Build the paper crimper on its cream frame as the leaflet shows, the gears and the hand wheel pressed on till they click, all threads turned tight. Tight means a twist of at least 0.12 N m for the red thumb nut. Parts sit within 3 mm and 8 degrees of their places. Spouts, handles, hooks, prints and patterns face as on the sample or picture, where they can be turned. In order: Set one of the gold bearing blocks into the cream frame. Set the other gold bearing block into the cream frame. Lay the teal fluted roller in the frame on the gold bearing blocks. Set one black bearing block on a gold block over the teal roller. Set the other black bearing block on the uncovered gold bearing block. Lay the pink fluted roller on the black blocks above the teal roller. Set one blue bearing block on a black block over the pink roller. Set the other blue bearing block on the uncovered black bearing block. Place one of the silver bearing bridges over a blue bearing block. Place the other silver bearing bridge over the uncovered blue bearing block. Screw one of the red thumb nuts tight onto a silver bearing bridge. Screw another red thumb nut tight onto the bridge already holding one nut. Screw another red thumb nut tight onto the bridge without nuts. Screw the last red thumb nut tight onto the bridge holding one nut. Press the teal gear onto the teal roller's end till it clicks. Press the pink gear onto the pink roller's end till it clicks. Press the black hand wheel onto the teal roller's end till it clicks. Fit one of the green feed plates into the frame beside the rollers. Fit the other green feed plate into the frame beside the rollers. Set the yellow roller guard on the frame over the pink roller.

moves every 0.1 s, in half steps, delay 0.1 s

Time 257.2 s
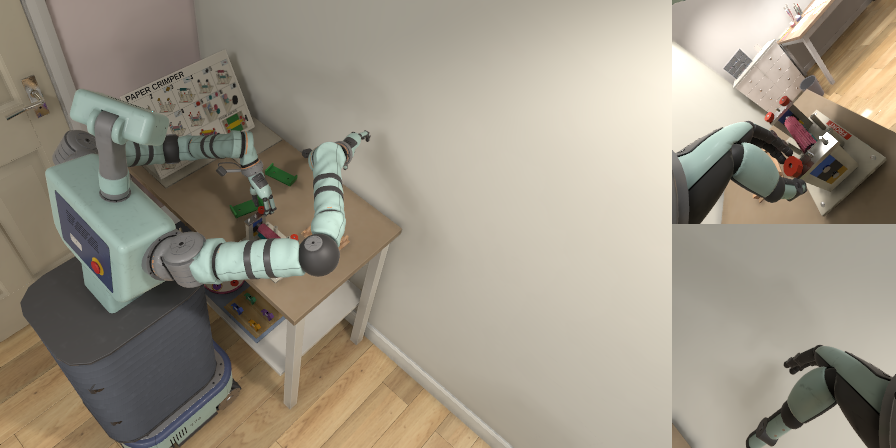C551 R535765525528588539551452572081t513490603i518589604m503590605e508738417 L471811509500600498427501569031t513483605i520439606m505439606e398801554

L506502489
L515500492
L523498498
L524498492t499497499e518488491
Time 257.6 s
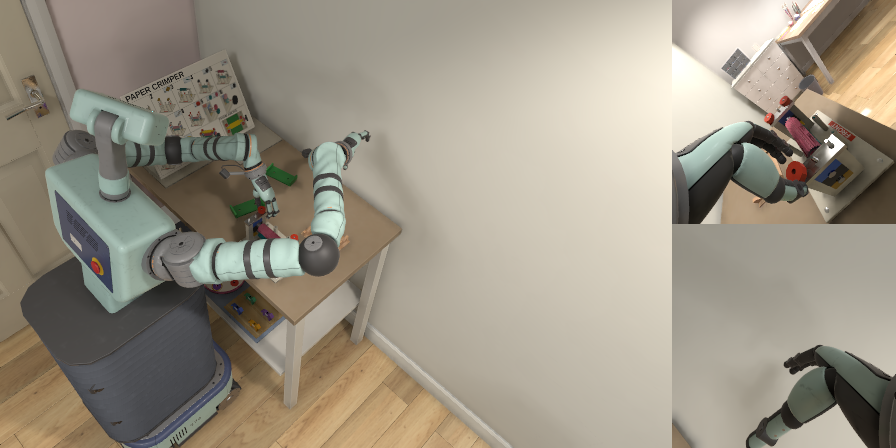C551 R535765525528588539551452572081t513490603i518589604m503590605e508738417 L474812507499600499428500569035t513486605i520439606m505439606e400800553

L522498479e519480495
L511496469500500498500t501493499e515484496
L495496467t504492499e508488501
L478496474t508493500e496488513
